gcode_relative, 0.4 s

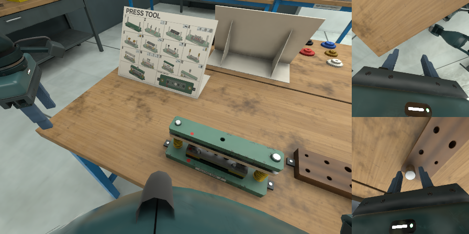R 169 -575 911, 0 0 -100, 97 26 0, 43. L 398 271 1042, 0 0 -100, -96 -28 0, 60. Base. Head -5 48. Camera 108 -7 1323, 67 -6 -74, -9 -100 0

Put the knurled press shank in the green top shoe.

T1 G91 G1 X-0.3 Y0.3 Z-3.1
